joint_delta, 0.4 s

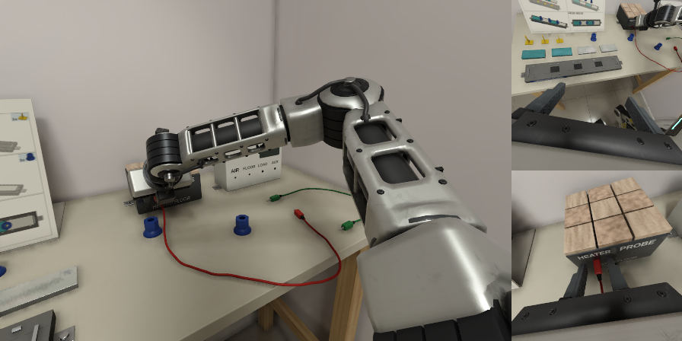R joints -50 130 45 101 -119 55 80, 596 -332 51, 72 -25 -64, -32 -95 0, 36. L joints 22 105 39 134 -48 72 18, 275 192 226, 56 -47 -68, -66 -75 -3, 110. Torso joints 232. Base. Head -52 20. Camera 98 -73 296, 58 -74 -34, -78 -62 0

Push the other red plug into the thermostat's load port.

R534481498534511524493500 B500500500 E500500
